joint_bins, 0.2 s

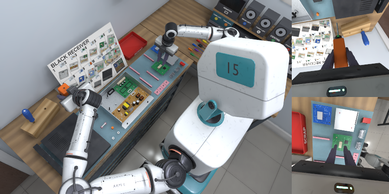R joints 92 59 -95 98 90 -87 -54, 473 -324 90, 0 -1 -100, -100 -5 0, 28. L joints 109 57 -99 113 62 -69 64, 599 264 253, 72 2 -70, -4 100 0, 42. Torso joints 337. Base. Camera 108 455 1109, 23 -44 -87, -75 -65 14

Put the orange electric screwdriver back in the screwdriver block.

128 128 128 128 128 128 128 55 129 129 123 108 123 121 134 63 128 128 128 128
